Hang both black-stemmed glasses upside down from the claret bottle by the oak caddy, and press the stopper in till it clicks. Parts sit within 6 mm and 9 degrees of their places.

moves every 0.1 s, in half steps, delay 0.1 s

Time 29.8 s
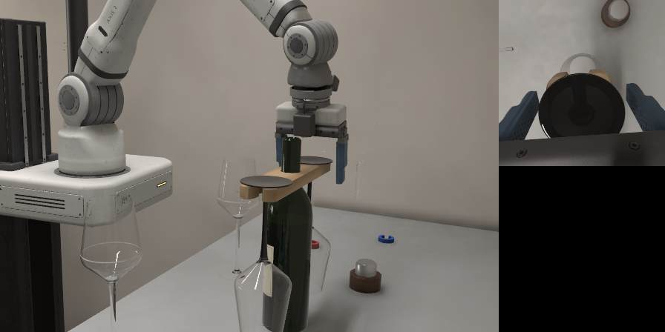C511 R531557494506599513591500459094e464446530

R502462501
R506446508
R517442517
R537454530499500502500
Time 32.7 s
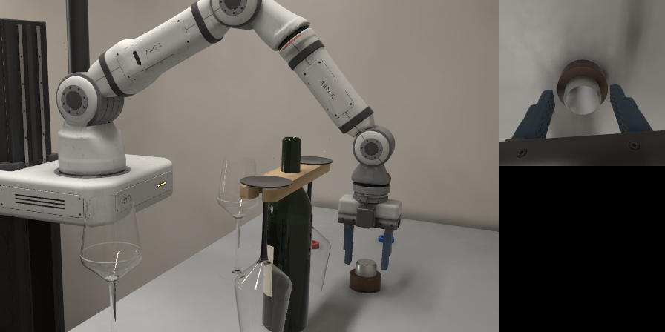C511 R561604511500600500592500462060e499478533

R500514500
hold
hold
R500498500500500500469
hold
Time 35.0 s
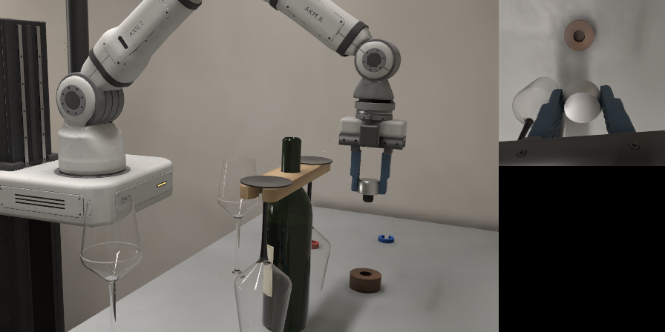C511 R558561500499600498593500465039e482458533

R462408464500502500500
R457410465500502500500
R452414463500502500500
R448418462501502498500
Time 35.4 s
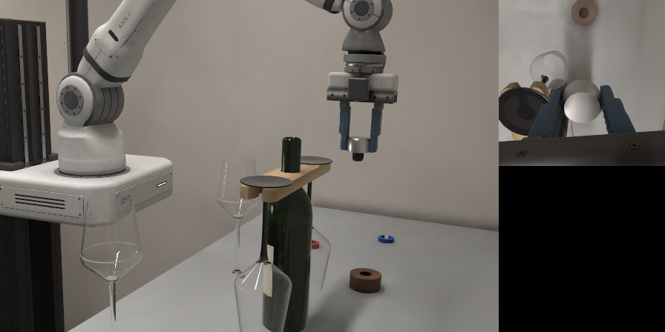C511 R550541492499600498593500463039e472450533

R441424459
R435432456
R429446454502500501500
R426466451
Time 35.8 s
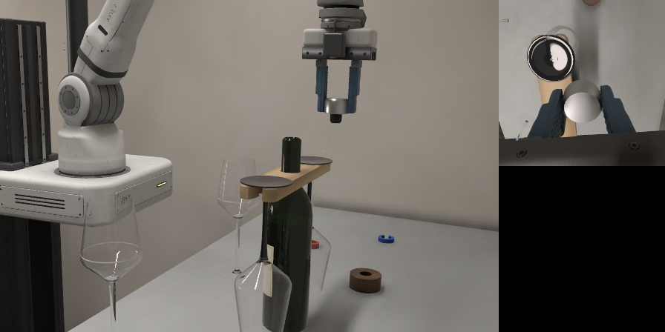C511 R538524483500600499593500462039e461444532

R430496455
R441518461500502500500
R460530473
R479530484500500500500
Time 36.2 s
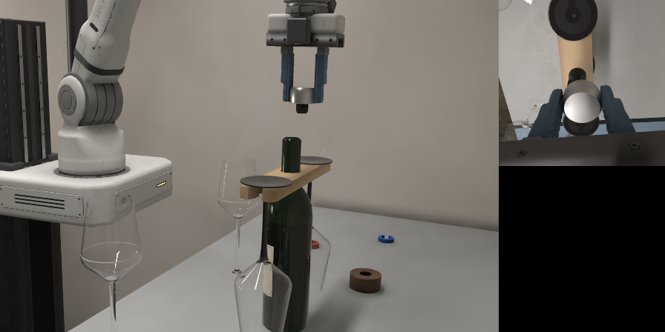C511 R523522473500600500592500462039e454441530

R491520495
hold
hold
hold
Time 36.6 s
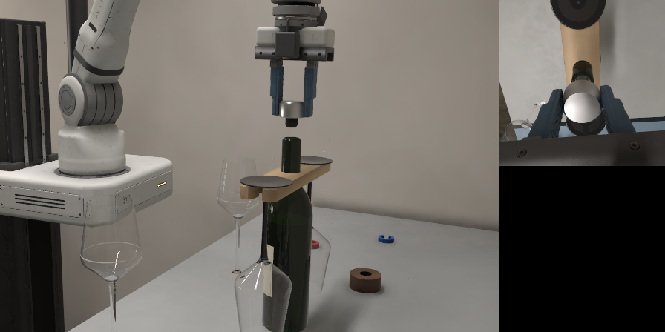C511 R521526470500600500592500462039e453441529

R502512501
R503524503
R504530501
R503528500
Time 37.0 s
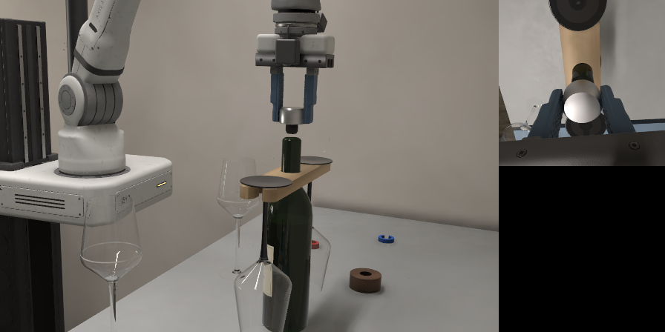C511 R521530471500600500592500462039e454441529

R500526500
R499526502
R499524502
R500520500
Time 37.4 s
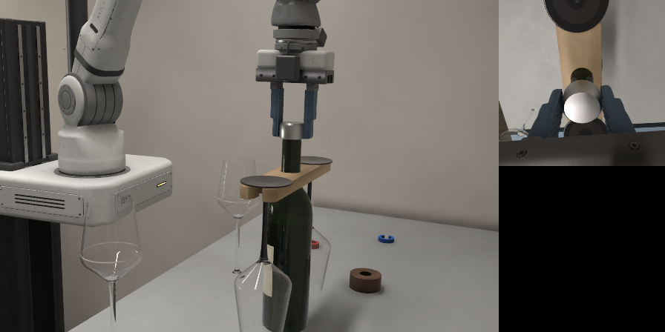C511 R521535471500600500592500462039e455442528

R500522500
hold
hold
hold
R501500498500500500500
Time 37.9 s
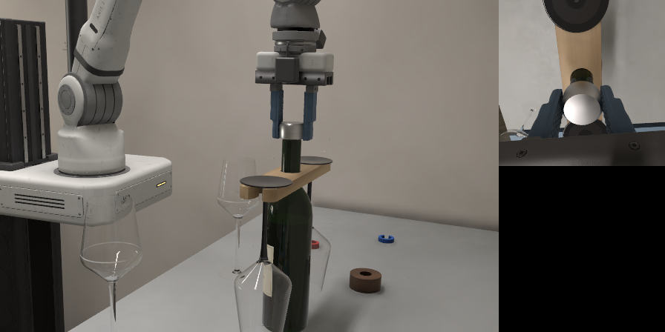C511 R521536471500600500592499462039e455442527

hold
hold
hold
hold
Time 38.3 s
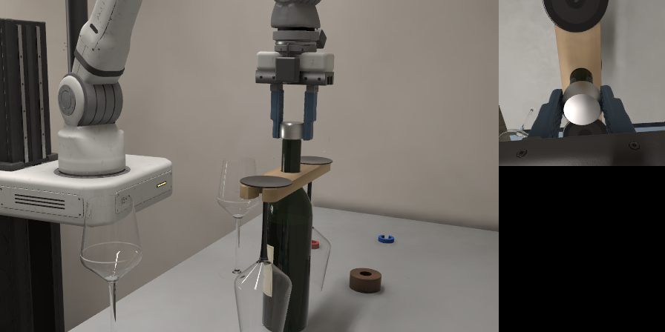C511 R521535471500600500592499462039e455442527

hold
hold
hold
hold
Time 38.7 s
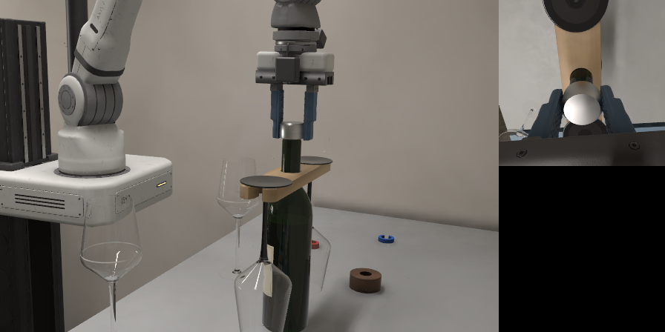C511 R521535471500600500592500462039e455442527

R500500500500500500519
hold
hold
hold
hold
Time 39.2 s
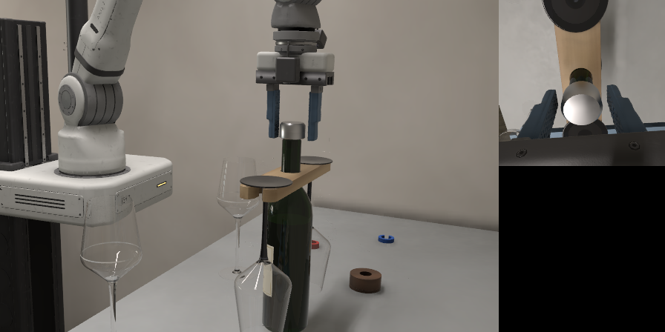C511 R521536471500600500592500462057e455442527

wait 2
R499496502502500501500
R499490502
R500478500
R500466500
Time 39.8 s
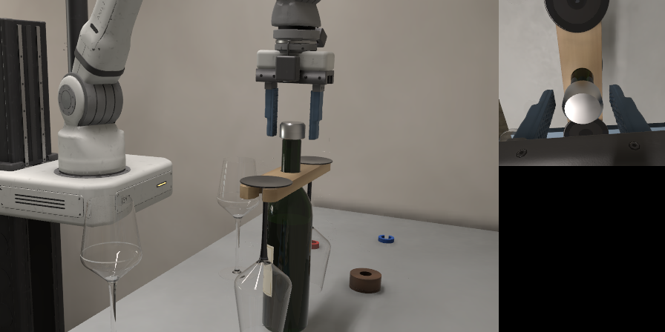C511 R521534471500600500592500462058e455442528

R499464502
R500470500
R500482500
hold
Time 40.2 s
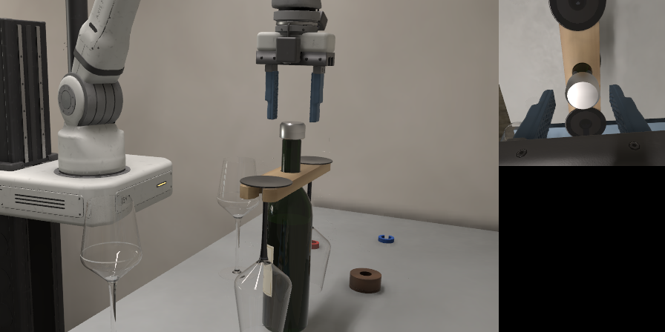C511 R521527471500600500592500462058e454441529

hold
R500500500500500500460
R500500500500500500460
R500500500500500500460
hold
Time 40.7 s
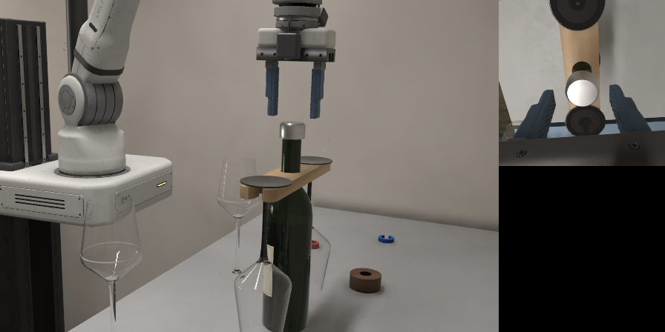C511 R521527471500600500592500462050e454441529

R500500500500500500460
R500500500500500500460
hold
hold
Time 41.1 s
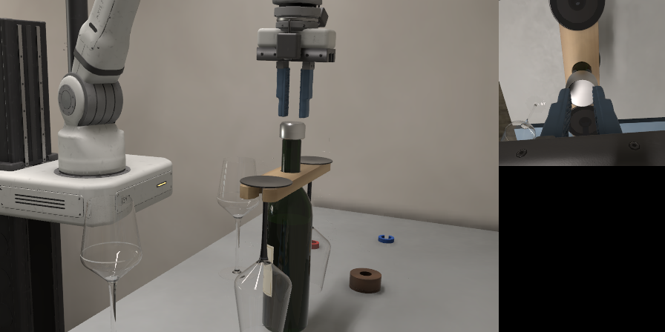C511 R521527471500600500592500462018e454441529

hold
hold
hold
hold
R500510500
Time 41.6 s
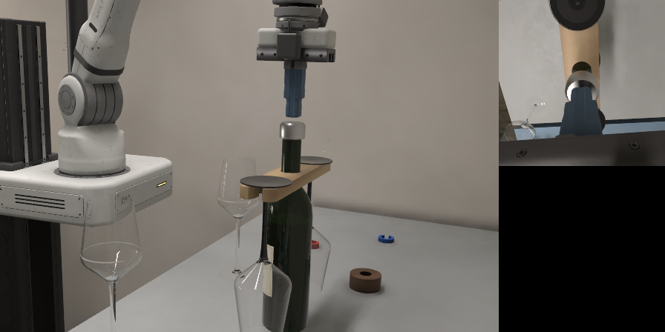C511 R521527471500600500592500462000e454441529

R500518500
R500522500
R500522500
R500530500
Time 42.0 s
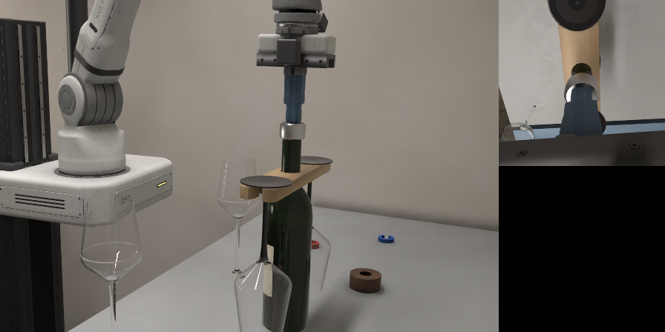C511 R521529471500600500592500462000e454441529

R500536500
R500538500
hold
hold
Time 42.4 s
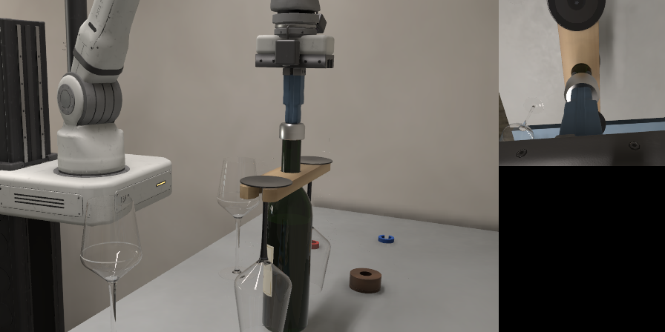C511 R521529471501600499592499462000e454441528

R500522500502500501540
R500506500502500501540
R497478503502500501540
R491450508502500501540
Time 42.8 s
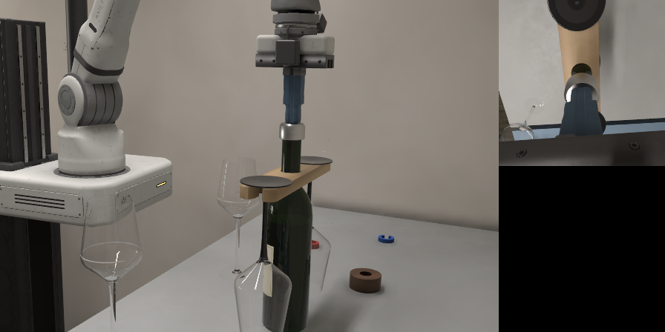C511 R521529471500600500592500462001e454441529

R477436520500500500540
R463444534500500500538
R452458543
R448472545
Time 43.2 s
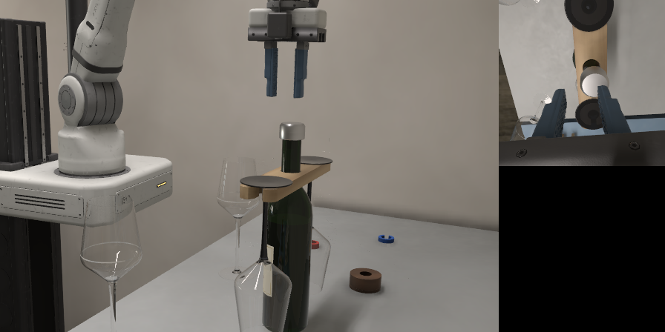C511 R515517476500600500592500462042e445436536

R457484537
R470492525
R487498512
hold
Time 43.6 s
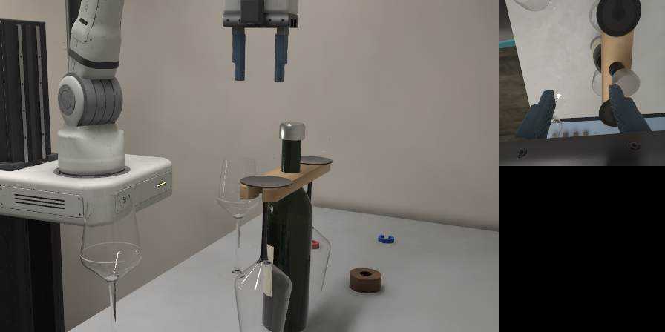C511 R507514482500600500592500462058e438432542

hold
hold
hold
hold
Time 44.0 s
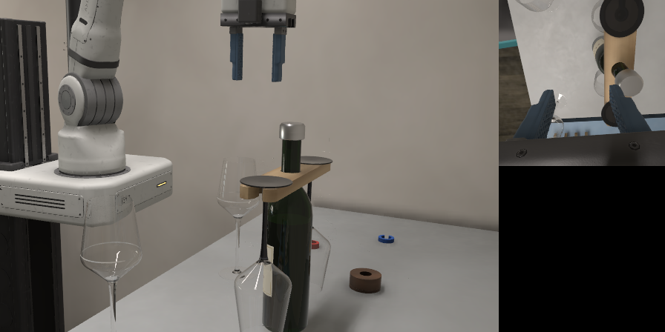C511 R507514483500600500592500462058e439433542

hold
hold
hold
hold
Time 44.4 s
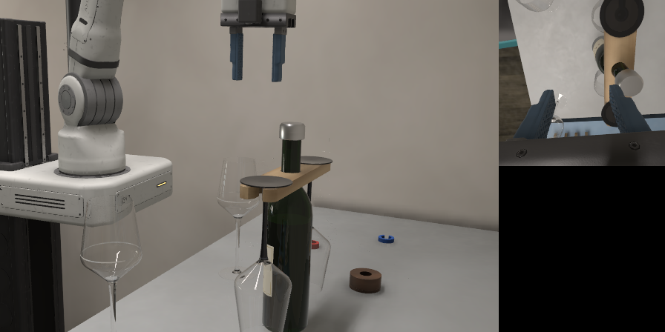C511 R507514483500600500592500462058e439433542

hold
hold
hold
hold
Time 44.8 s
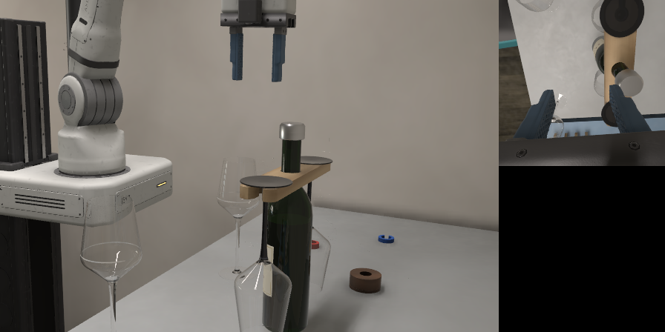C511 R507514483500600500592500462058e439433542

done
